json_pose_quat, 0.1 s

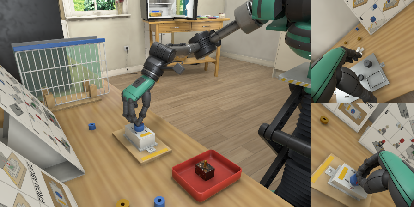R 548 -290 84, 2 1 -100, 100 2 2, 0, tips 16 43 122, 23 52 123, 7 52 123, -10 40 60, -21 40 54. L 453 248 210, 0 0 -100, -100 0 0, 96, tips 15 12 123, 21 -106 124, 4 -106 125, -13 -107 122, -28 -104 102. Base. Camera 849 259 420, -51 -76 -41, -83 56 -2
{"right": {"position": [0.548, -0.290, 0.084], "rotation": [0.003, 0.699, 0.715, 0.009], "gripper": 0.000, "thumb": [0.016, 0.043, 0.122], "index": [0.023, 0.052, 0.123], "middle": [0.007, 0.052, 0.123], "ring": [-0.010, 0.040, 0.060], "little": [-0.021, 0.040, 0.054]}, "left": {"position": [0.453, 0.248, 0.210], "rotation": [0.000, 0.706, -0.708, 0.003], "gripper": 0.096, "thumb": [0.015, 0.012, 0.123], "index": [0.021, -0.106, 0.124], "middle": [0.004, -0.106, 0.125], "ring": [-0.013, -0.107, 0.122], "little": [-0.028, -0.104, 0.102]}, "base": [0.000, 0.000, 0.000]}

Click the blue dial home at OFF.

{"right": {"position": [0.545, -0.291, 0.077], "rotation": [-0.005, 0.699, 0.715, -0.001], "gripper": 0.007, "thumb": [0.015, 0.032, 0.124], "index": [0.024, 0.064, 0.126], "middle": [0.007, 0.064, 0.125], "ring": [-0.010, 0.041, 0.062], "little": [-0.021, 0.040, 0.055]}, "left": {"position": [0.456, 0.247, 0.210], "rotation": [0.001, 0.706, -0.708, 0.001]}}
